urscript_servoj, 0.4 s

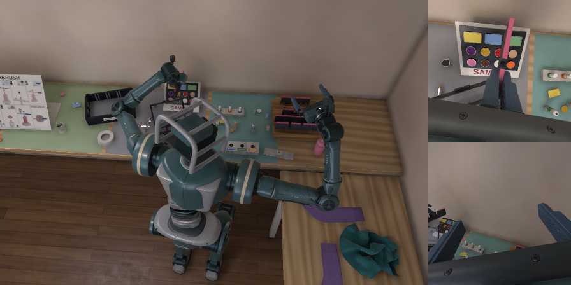R joints 29 77 34 113 -70 67 -14, 385 -358 1344, 82 57 -7, 57 -79 24, 110. L joints 75 48 -47 107 -117 106 49, 525 260 1077, 49 4 -87, 8 -100 0, 5. Torso joints 360. Base. Camera -659 -311 2424, 54 18 -82, 30 -95 -1
servoj([0.5029, 1.3360, 0.5960, 1.9722, -1.2216, 1.1609, -0.2436]) # right
rq_move(0) # right
servoj([1.3108, 0.8326, -0.8142, 1.8734, -2.0388, 1.8546, 0.8515]) # left
rq_move(243) # left
set_torso([0.360])
set_base([0.000, 0.000, 0.0000])

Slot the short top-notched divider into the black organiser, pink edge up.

servoj([0.5032, 1.3348, 0.5993, 1.9739, -1.2229, 1.1632, -0.2415]) # right
servoj([1.3108, 0.8342, -0.8121, 1.8748, -2.0367, 1.8541, 0.8512]) # left
rq_move(254) # left
set_base([-0.008, 0.051, 0.2013])
